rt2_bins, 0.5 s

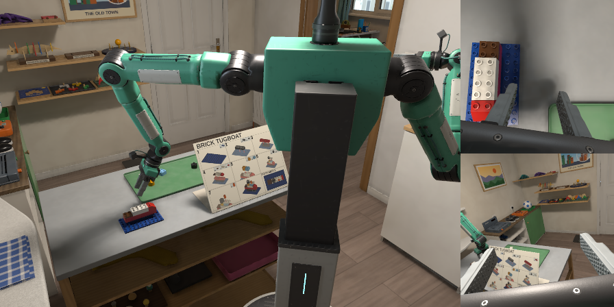R 428 -289 1396, 34 94 -7, 94 -34 -2, 110. L 140 679 899, -28 42 -86, 84 54 -1, 53. Base. Camera -1009 79 1700, 87 16 -46, 18 -98 -1

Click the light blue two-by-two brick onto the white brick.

0 128 128 128 128 128 128 0 197 158 124 145 137 59 126 128 128 128
